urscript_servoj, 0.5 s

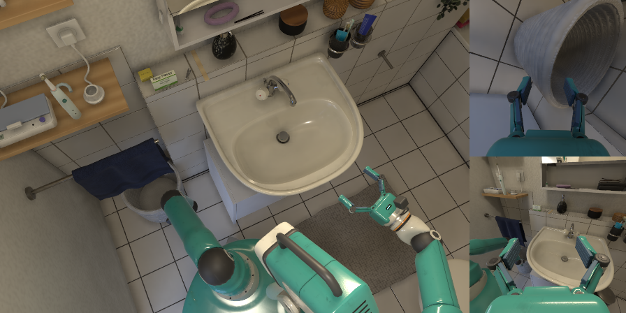R joints 5 -12 132 79 62 55, 385 -83 1153, 41 91 -7, 91 -41 6, 96. L joints 60 97 69 25 -40 76, 310 553 319, 14 53 -84, 22 81 55, 60. Torso joints 447. Camera -1 115 2135, 33 12 -94, 35 -94 0
servoj([0.0954, -0.2120, 2.3003, 1.3834, 1.0778, 0.9617]) # right
rq_move(0) # right
servoj([1.0466, 1.6953, 1.1993, 0.4325, -0.6927, 1.3317]) # left
rq_move(94) # left
set_torso([0.447])

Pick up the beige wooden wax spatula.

servoj([0.0951, -0.2124, 2.2999, 1.3825, 1.0774, 0.9630]) # right
servoj([0.9575, 1.4964, 1.5871, 0.3781, -0.8751, 1.2895]) # left
rq_move(163) # left
